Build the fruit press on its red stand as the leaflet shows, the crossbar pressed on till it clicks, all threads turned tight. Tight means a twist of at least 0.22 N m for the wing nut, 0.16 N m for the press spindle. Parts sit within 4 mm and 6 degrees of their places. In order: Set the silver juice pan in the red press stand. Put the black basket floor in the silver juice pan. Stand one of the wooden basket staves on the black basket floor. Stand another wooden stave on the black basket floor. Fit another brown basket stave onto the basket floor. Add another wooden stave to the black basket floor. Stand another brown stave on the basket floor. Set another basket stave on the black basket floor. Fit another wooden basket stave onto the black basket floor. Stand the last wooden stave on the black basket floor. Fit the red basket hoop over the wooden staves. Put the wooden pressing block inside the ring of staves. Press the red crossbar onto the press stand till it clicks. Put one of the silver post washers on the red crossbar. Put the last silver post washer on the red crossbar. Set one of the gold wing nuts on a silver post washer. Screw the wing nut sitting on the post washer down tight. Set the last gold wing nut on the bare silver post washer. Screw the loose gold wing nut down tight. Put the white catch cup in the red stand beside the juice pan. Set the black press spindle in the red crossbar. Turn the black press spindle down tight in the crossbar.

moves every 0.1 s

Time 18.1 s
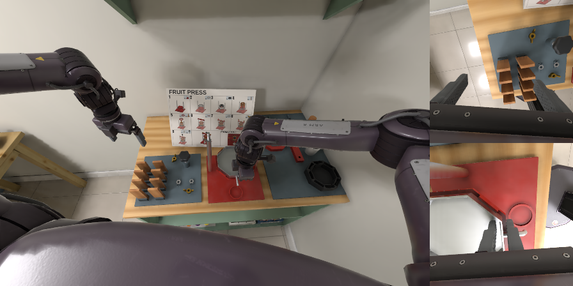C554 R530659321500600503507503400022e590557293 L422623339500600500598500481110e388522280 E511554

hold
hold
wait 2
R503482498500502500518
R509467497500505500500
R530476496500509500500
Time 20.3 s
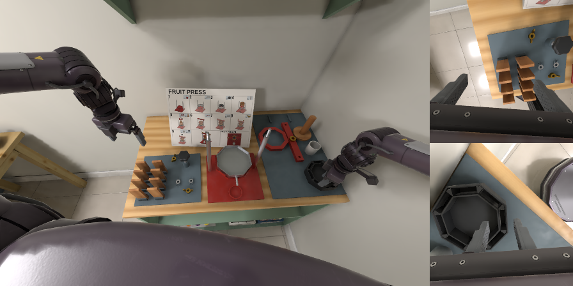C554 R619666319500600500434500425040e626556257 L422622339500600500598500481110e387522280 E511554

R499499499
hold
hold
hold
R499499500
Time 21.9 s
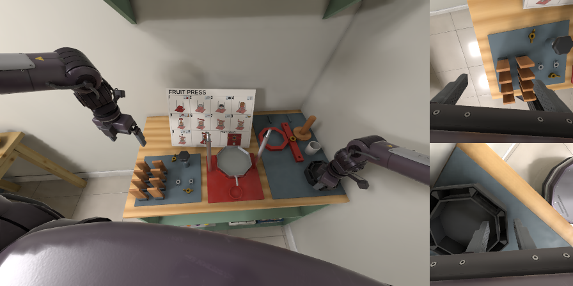C554 R618675319500600500434500425040e624560260 L422623339500600500598500481110e387522280 E511554

hold
R500499499500500500468
hold
hold
hold
hold
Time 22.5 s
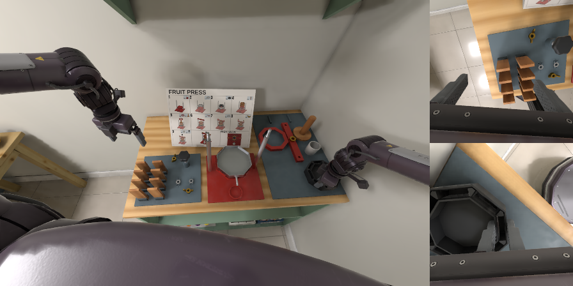C554 R618675319500600500434500425018e624560260 L422623339500600500598500481110e387522280 E511554

hold
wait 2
R497483498
R492467497
R478461493
R461463488
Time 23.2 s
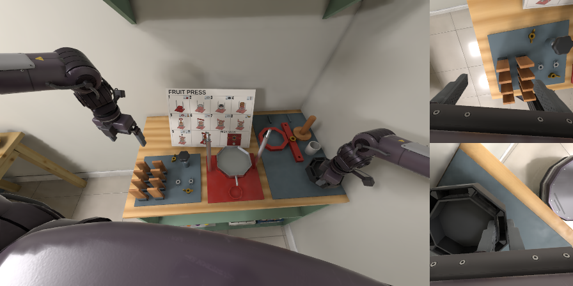C554 R613664317500600500434500425018e627555255 L422623339500600500598500481110e387522280 E511554

R450471486e501489500
R444481485
R442487484
R442489485
R442490484
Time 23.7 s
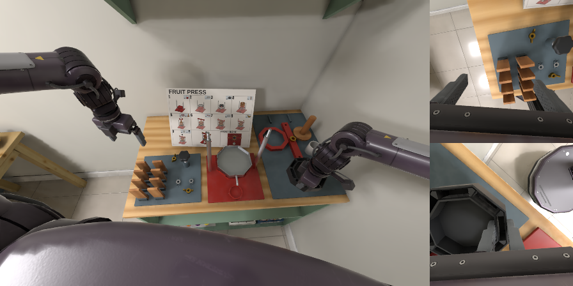C554 R587654311500600500434500425018e626552258 L422622339500600500598500481110e387522281 E511554

R442490483e486501526
R442490483e482501530
R443489484e476501534
R442489484e472497537
R442490486e465493540
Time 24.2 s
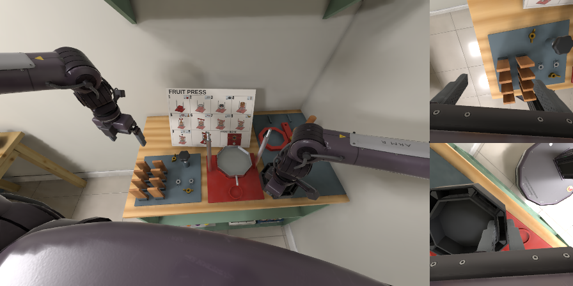C554 R552648301500600500434500425018e615552275 L422622339500600500598500481110e387522281 E511554

R442490492e456489542
R443490502e449485539
R449492519e450489532
R457495534
R468498546
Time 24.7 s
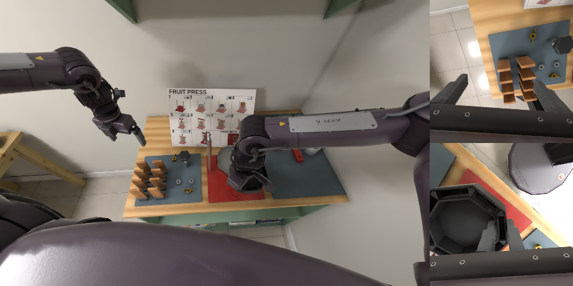C554 R523644307500600499434500425018e590548294 L422622339500600500598500481110e388521281 E511554

R478501551e463493513
R485506544e467492510
R489509534e474500508
R495507517
R500503504
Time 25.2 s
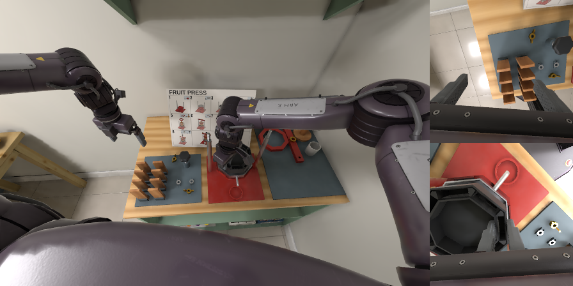C554 R514649328500600499434499424018e575548298 L422623339500600500598500481110e388522280 E511554

hold
hold
hold
hold
hold
R502499498
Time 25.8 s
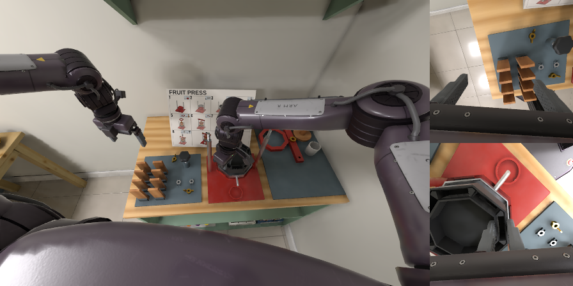C554 R514649328500600500434500424018e574548298 L422623339500600500598500481110e388522280 E511554

R502499498
hold
hold
R500500498501500500500
R500502498
R501504499
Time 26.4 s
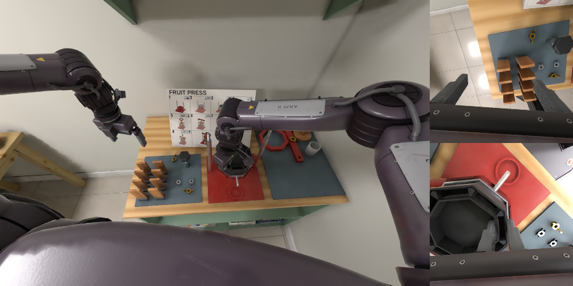C554 R514650328500600500434500424018e575548298 L422623339500600500598500481110e388522280 E511554

R501506499
R501508498
R501509498
R501508499
R501507499
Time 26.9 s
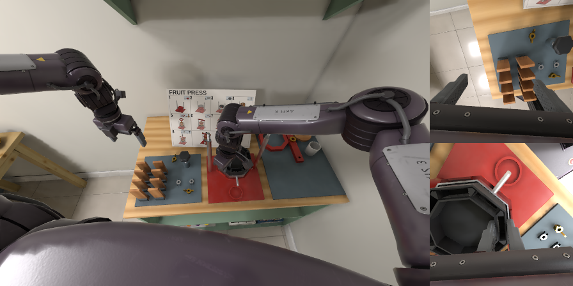C554 R514654328500600500434500425018e574551299 L422623339500600500598500481110e388522280 E511554

R500504499
hold
hold
hold
R501499499500500500514
hold
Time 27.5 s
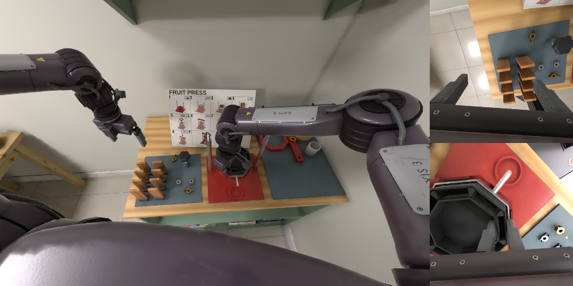C554 R514656328500600500434500424018e573552299 L422623339500600500598500481110e388522280 E511554

hold
hold
hold
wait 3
R506484496501500500508
R514472494
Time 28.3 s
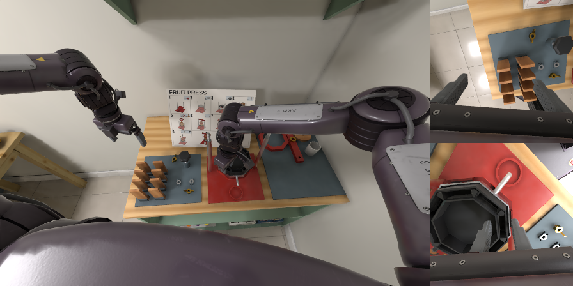C554 R516651327500600501435501424032e575550298 L422623339500600500598500481110e388522280 E511554

R532478488e531483491
R549491481e542487485
R557499479
R559503482
R559505488499499500500
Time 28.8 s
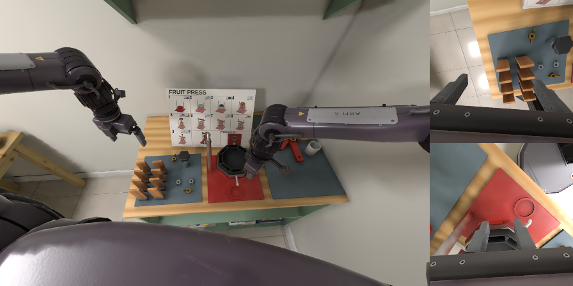C554 R543648319500600501435501424040e598544289 L422623339500600500598500481110e387522281 E511554

R558505495e535496474
R558505503e529495475
R558504510e523498478
R558504517e517500483
R556504522e509499490
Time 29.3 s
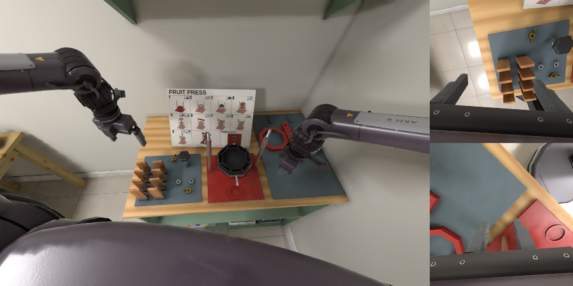C554 R575651325500600500435500424040e614542275 L422623339500600500598500481110e387522281 E511554

R555504524
R553503524
R546502521e500511501
R537502516e499510502
R521502508e497506504
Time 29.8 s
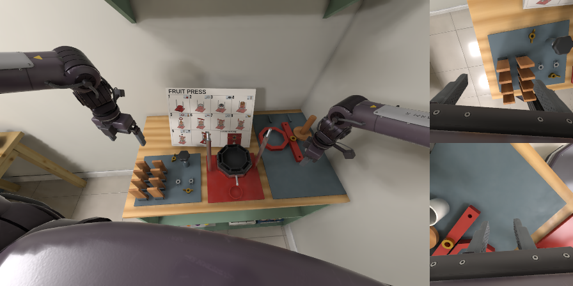C554 R599652336500600500435500424040e616544273 L422622339500600500598500481110e387521280 E511554

R506499502e499503502
R500499499e499502502
Re498500503
hold
hold
hold
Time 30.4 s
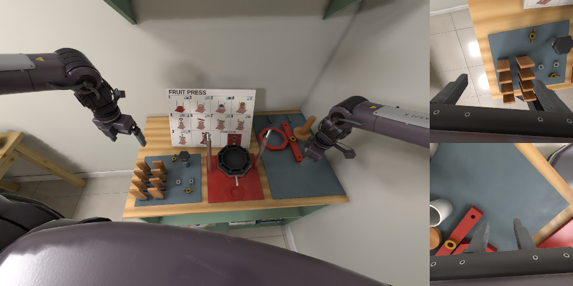C554 R600653336500600500435500424040e616545273 L422623339500600500598500481110e387522280 E511554

hold
hold
R499499498
hold
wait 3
L498499497500502500500
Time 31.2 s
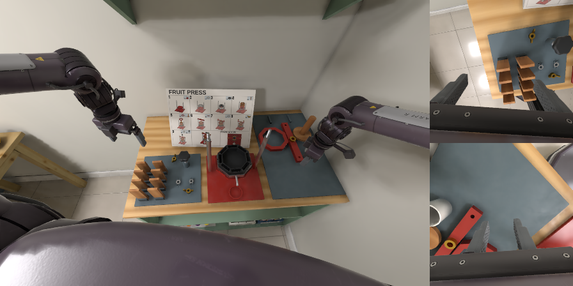C554 R599653336500600500435500424040e616545273 L422623339500600500598500481110e387522280 E511554

L495500496500504501500
L491500494501506502500
L488501491501510502500
L485502489500513502500e497499492
L484503487500515502500e497499491
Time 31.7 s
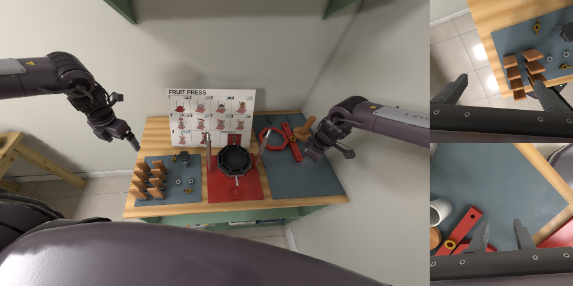C554 R599652336500600500435500424040e616545273 L416624336497600500594503466110e385522276 E511554

L484503485500518502500e495501488
L484505482499520502500e493504487
L486508480499523502500e493507488
L489510479499526502500e492508487
L493511478498528501500e492510487
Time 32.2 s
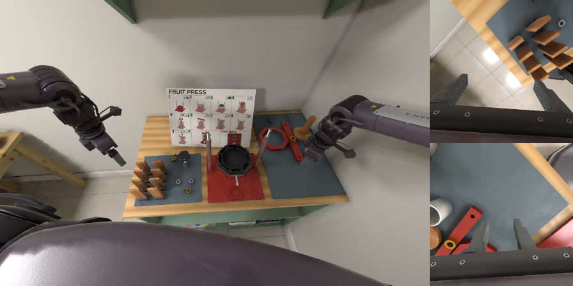C554 R599652336500600500435500424040e616545273 L409628327494600501572505431110e380525268 E511554

L497512477497530500500e492514488
L501514476497532500500e492517489
L506515477498533500500e492520490
L511515479498535499500e493522493
L515514480498536498500e495523496
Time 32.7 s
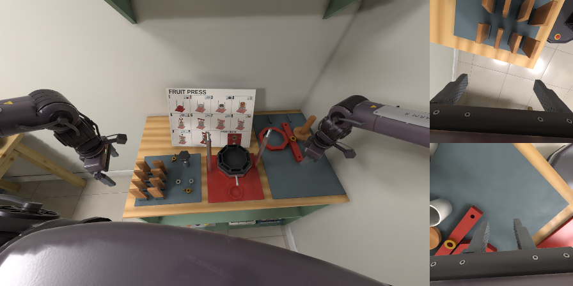C554 R599652336500600500435500424040e616545274 L411636315496600500518500402110e377533261 E511554

L518513482498536498500e495523497
L520512484498536498500e495523499
L520510485499535498500e498521502
L520508487500534498500e500518505
L520507488500533499500e498517504
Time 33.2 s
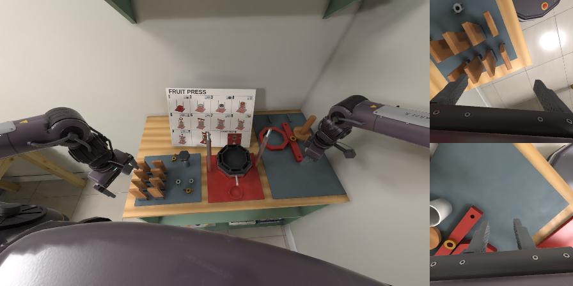C554 R599652336500600500435500424040e616545274 L421642307499600499452498412110e375542260 E511554

L518505490500530499500e499516506
L516504491500526499500
L513503493500523499500
L511503494500519500500
L509501495501515500500
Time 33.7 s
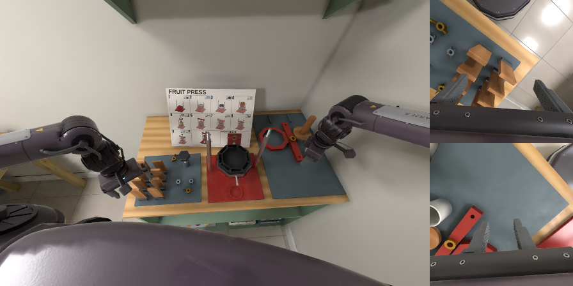C554 R599652337500600500435500424040e616545274 L429645304500600499419499442110e375548263 E511554

L506500496501510499500
L503500498500505500500
L501500498500502500500
hold
hold
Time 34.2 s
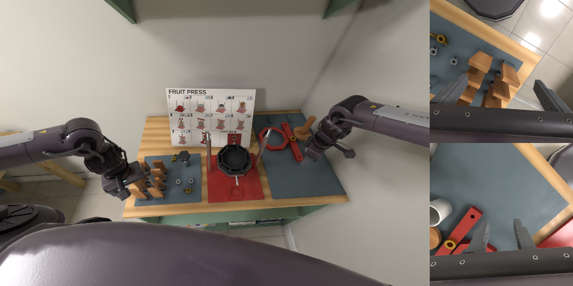C554 R599652336500600500435500424040e616545274 L431645303500600500411500454110e375548263 E511554

hold
L500499499
hold
L500499499
L500499498
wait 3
L509498501498508499460
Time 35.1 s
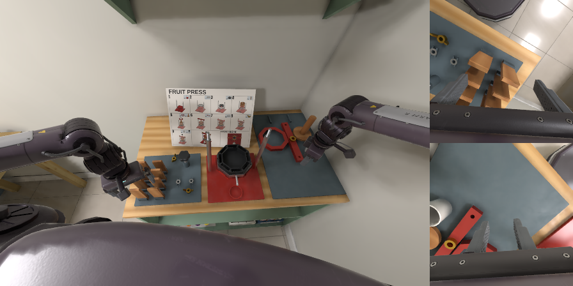C554 R599652337500600500435500424040e616545274 L431645302500600500412500453110e375548263 E511554

L517497504495516498460
L521497506494519498460
L522499505493520498500
L518504502494518499500e513517529
L512508501495515499460e511507524
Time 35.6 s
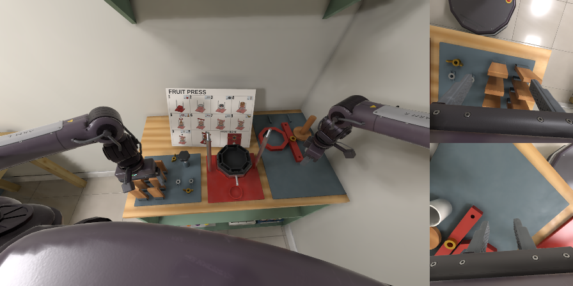C554 R599652336500600500435500424040e616545273 L441645305502599488401500485089e380560275 E511554

L505505500498508500467e507504514
Le503501506
L500499498500500500500
R500499499
hold
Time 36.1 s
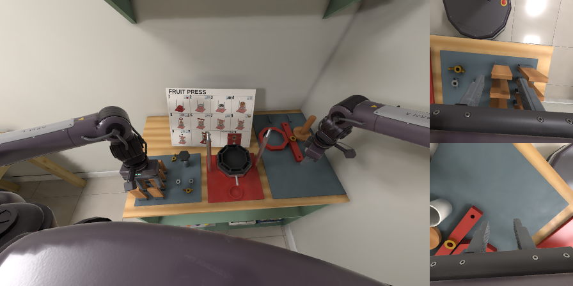C554 R599652336500600500435500424040e616545273 L442646305501599486400500493056e381560279 E511554

hold
hold
hold
L500506499500501500500
L499513499500502500500
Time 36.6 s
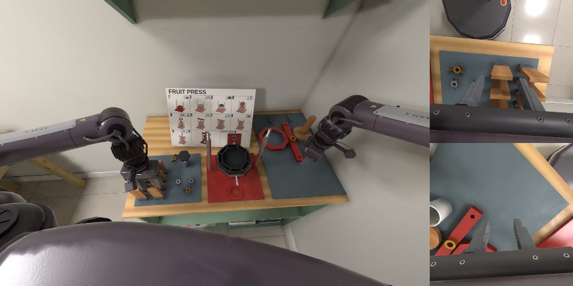C554 R599652336500600500435500424040e616545274 L442648305501599486400500494056e381560279 E511554

L499517499
L500518498
L501515497
L500511497
hold
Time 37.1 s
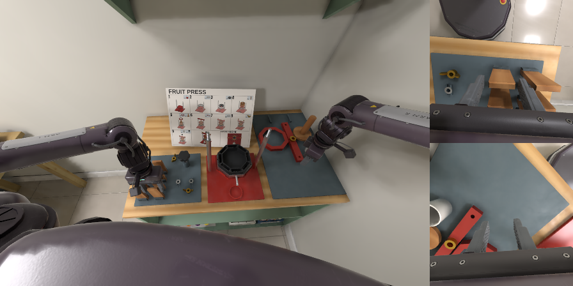C554 R599652336500600500435500424040e616545273 L442656304501599486400500495056e382563280 E511554

hold
hold
L500500499501500500473
hold
hold
hold
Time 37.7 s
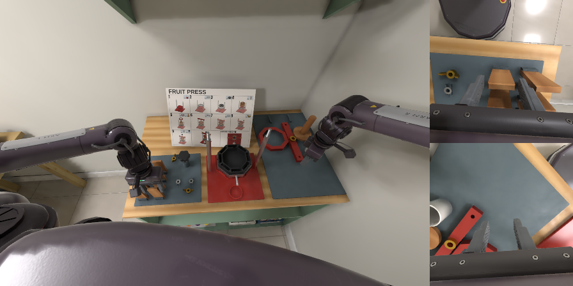C554 R599652336500600500435500424040e616545273 L442656305501599486400500495056e382563280 E511554

hold
hold
hold
hold
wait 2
L501484499500499500500
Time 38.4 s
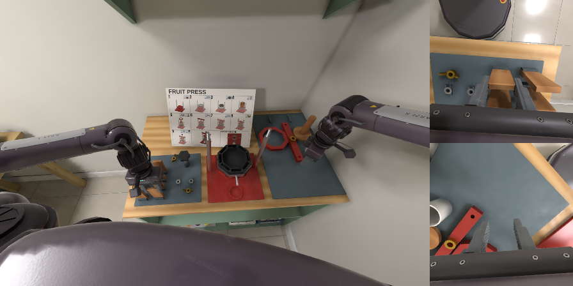C554 R599652336500600500435500424040e616545273 L442656304501599486400500494039e382563280 E511554

L504469500500497500500
L518466502500490500500e506494513
L534471505500483500500e514491528
L543476507500480500500e522492537
L546480508500480500500e526494538
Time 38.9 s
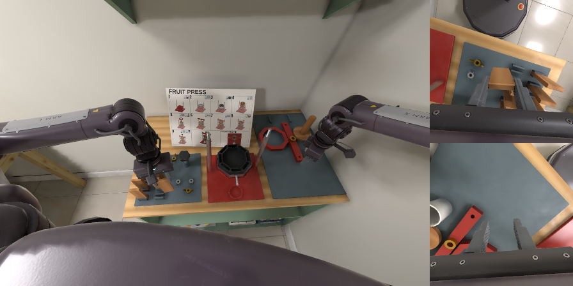C554 R599652337500600500435500424040e616545274 L458640307504599487405500468039e386558289 E511554

L548483507499479500500e529491538
L548484507500479500500e534485538
L548485508500479500500e537480536
L548485508500479500500e539476532
L548484507500479499500e539472527
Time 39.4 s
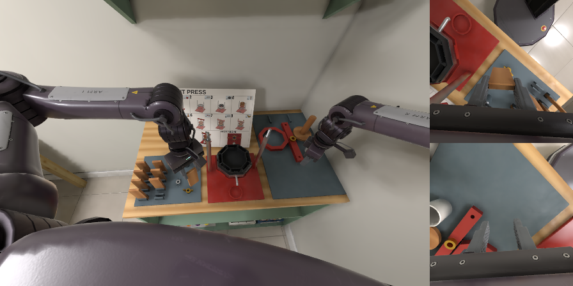C554 R599652336500600500435500424040e616545273 L484632312509599489425500434039e405549308 E511554

L547484507500479499500e541470522
L546486509500479500500e543472519
L546486511500479500500e544482515
L547486514501479500500e542491513
L546488516501479500500e543495510
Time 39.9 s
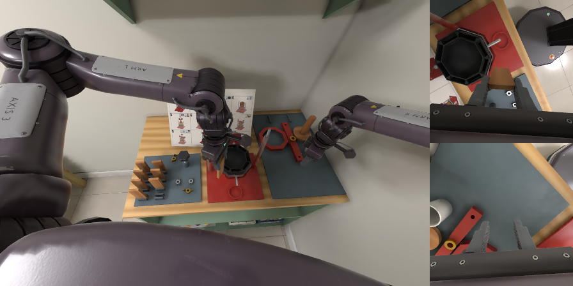C554 R599652336500600500435500424040e616545273 L510624319512599494456500410039e428537318 E511554

L544490520500479499500e543489506
L542493524500479499500e541492504
L539496529501479499500e540501503
L535499531501480500500e540505501
L530502529500482500500
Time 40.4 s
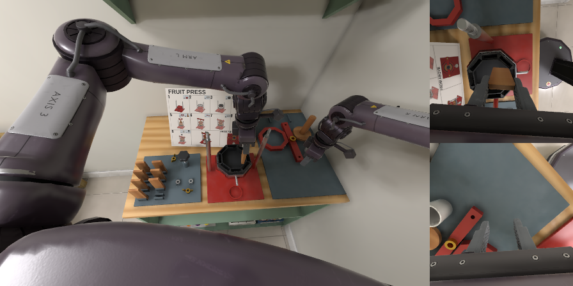C554 R599652336500600500435500424040e616545273 L532622334513599499494500400039e451535320 E511554

L524505524500485499500
L514508515501490499500
L505509506501495500500
L500505501
hold
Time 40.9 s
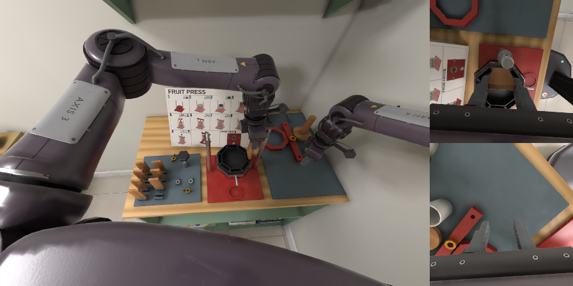C554 R599652336500600500435500424040e615545273 L538626340513599501507500400039e459538320 E511554

L498499499500500499500
hold
hold
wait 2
L498499498
L497499498
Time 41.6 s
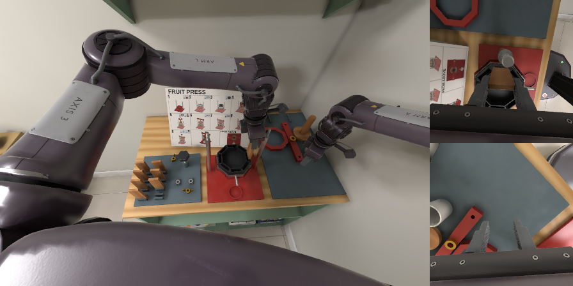C554 R599652336500600500435500424040e616545273 L538626340514599501507500400039e459538320 E511554

hold
hold
hold
L498501499500500501500
L498502499500501502500
L498505498
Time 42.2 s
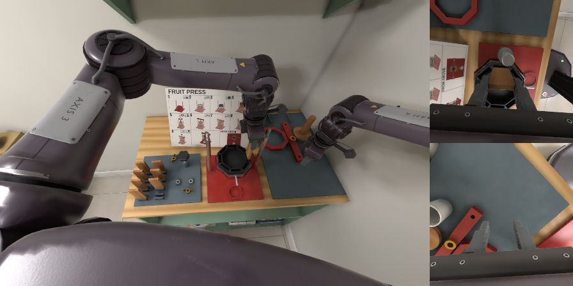C554 R599652336500600500435500424040e616545273 L538626340512599501507500400039e460538320 E511554

L499507499
L498509499
L498509499
L498510499
L498511499
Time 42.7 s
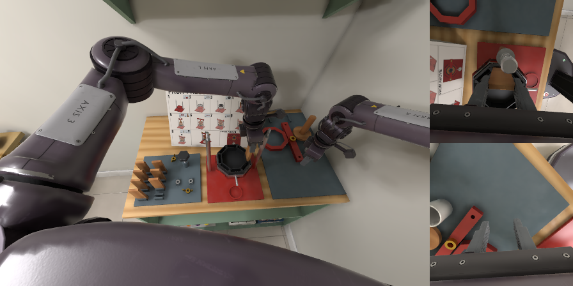C554 R599652336500600500435500424040e616545273 L538631340512599501506500400039e460541320 E511554

L499510499
L499507499
L499503499
hold
hold
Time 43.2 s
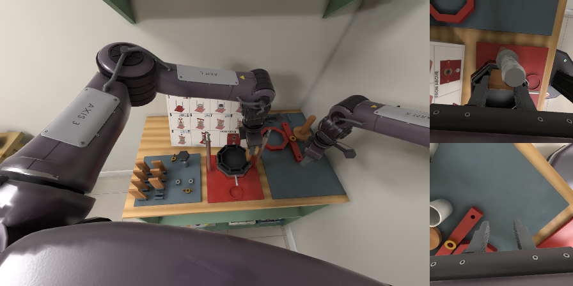C554 R599652336500600500435500424040e616545273 L538635340512599501506500400039e461543320 E511554

L498499498501500500513
hold
hold
hold
hold
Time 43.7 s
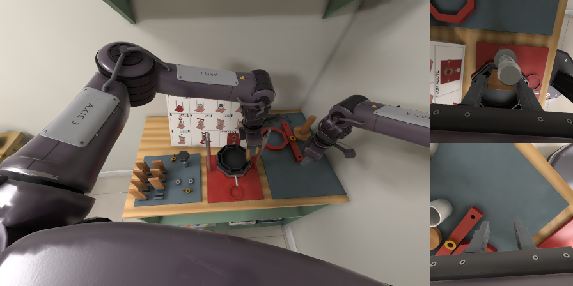C554 R599652336500600500435500424040e616545273 L538635340512599502506501400052e461543320 E511554

hold
hold
hold
L496482499500498500500
L491464497500494500504e493480499
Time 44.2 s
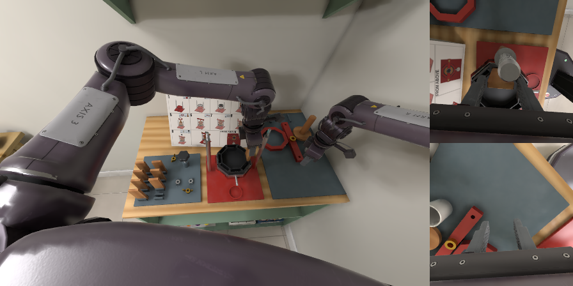C554 R599652336500600500435500424040e615545273 L537632340512599502508501400052e460542320 E511554

L479458491500487500500e480473499
L466464482499481501500e472466496
L456475476499477502500e464472495
L450487472499477502500e461481494
L448497471499477502500e459487493
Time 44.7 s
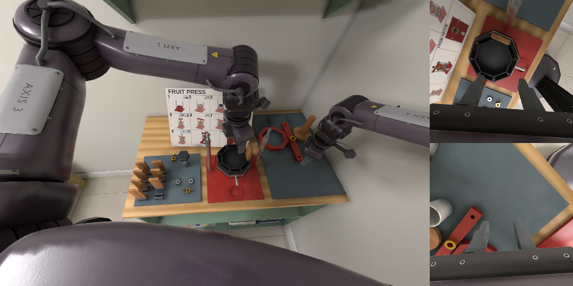C554 R599652336500600500435500424040e616545273 L519616330509600505541501409056e442527318 E511554

L447502473498477502500e458496493
L446507476498477502500e457504492
L445510479499476502500e458498487
L444514483498476501500e458501484
L445517487498477501500e455509483
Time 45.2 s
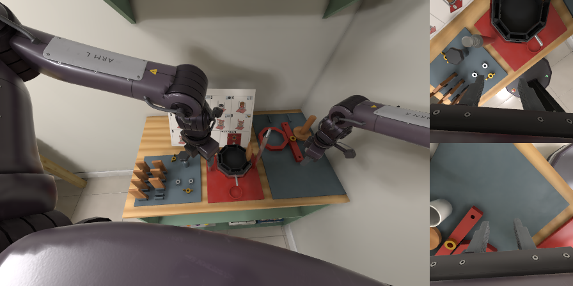C554 R599652336500600500435500424040e616545273 L490621319504600505577500436056e418526311 E511554

L445521491498477501500e456517481
L446523495498477501500e458521478
L447524496498477501500e460527475
L447525496498478501500e461525470
L447525496498478501500
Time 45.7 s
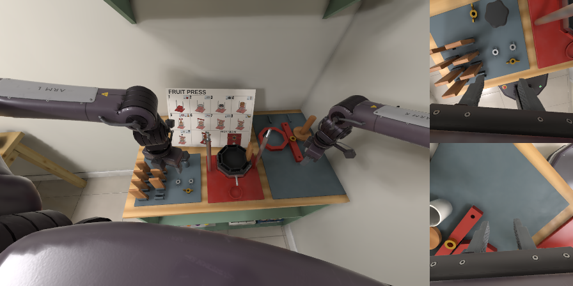C554 R599652336500600500435500424040e616545273 L460634316501600502597500475056e393538297 E511554

L450525496499478501500
L459527496499480501500
L470526497499484501500e487517482
L484515499499491501500
L495504500500498500500
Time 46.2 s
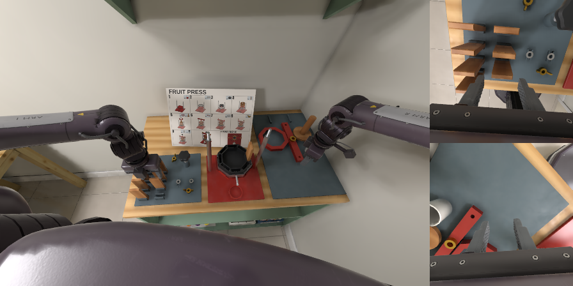C554 R599652337500600500435500424040e616545274 L441647315500600499600500507056e383547283 E511554

hold
hold
hold
hold
L501499499
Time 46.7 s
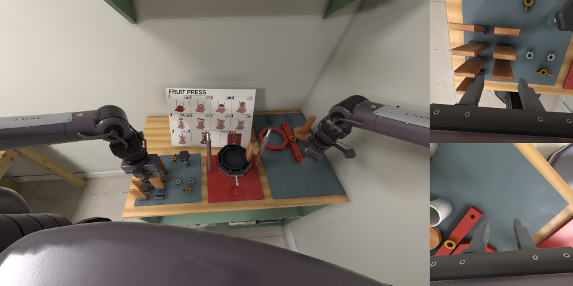C554 R599652336500600500435500424040e616545273 L441647315500600500600500507056e382547282 E511554

L502499499
L502499499
hold
hold
L500500499
L500503498
